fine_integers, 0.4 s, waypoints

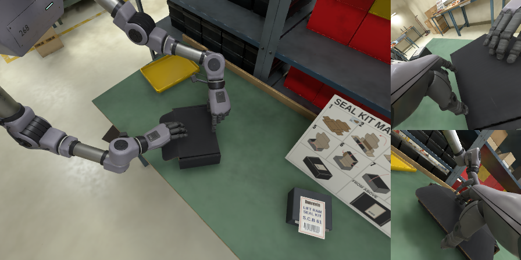R 457 -89 75, 33 38 -86, 56 66 50, 96, tips 15 -12 123, 26 104 125, 5 104 125, -16 104 122, -39 101 104. L 603 12 94, -12 -6 -99, -48 88 1, 59, tips 12 4 124, 25 -97 126, 5 -44 74, -11 -40 66, -27 -38 60. Base. Camera 707 -485 841, -18 49 -85, 97 25 -6
45746,-8863,7522,9910,26947,7269,9600,1477,-1159,12254,2579,10420,12474,500,10446,12519,-1590,10396,12196,-3949,10098,10377,60339,1184,9365,7527,-29136,435,5865,1213,351,12396,2505,-9675,12605,500,-4353,7424,-1130,-4004,6595,-2706,-3774,5983,0,0,0

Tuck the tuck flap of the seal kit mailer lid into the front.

48530,-7637,10022,9845,26866,7474,9103,1507,-828,12365,2621,10426,12459,500,10442,12523,-1604,10349,12190,-3935,10117,10400,59902,1279,8765,7419,-29129,453,4258,1416,-155,12487,2501,-9516,12555,500,-4354,7434,-1132,-4004,6605,-2712,-3772,5991,57,-31,0
